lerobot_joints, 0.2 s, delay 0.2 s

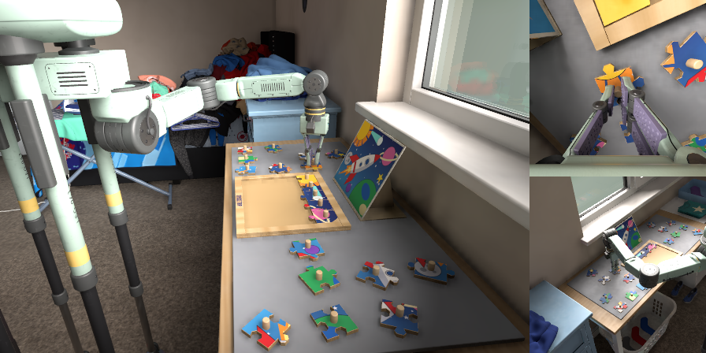R joints -69 93 85 92 87 95 89, 730 212 41, 0 0 -100, -92 39 0, 9. Torso joints 551. Base. Camera 472 -826 452, 9 91 -41, 99 -11 -3
{"j1.pos": -68.9, "j2.pos": 93.0, "j3.pos": 84.6, "j4.pos": 92.1, "j5.pos": 86.8, "j6.pos": 95.4, "j7.pos": 89.2, "grip.pos": 8, "t1.pos": 550.9, "forward.pos": 0.0, "left.pos": 0.0, "turn_left.pos": 0.0}

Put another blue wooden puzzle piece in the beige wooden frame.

{"j1.pos": -69.3, "j2.pos": 95.8, "j3.pos": 82.2, "j4.pos": 93.5, "j5.pos": 83.7, "j6.pos": 97.5, "j7.pos": 79.3, "grip.pos": 6, "t1.pos": 550.9, "forward.pos": 0.0, "left.pos": 0.1, "turn_left.pos": 0.0}
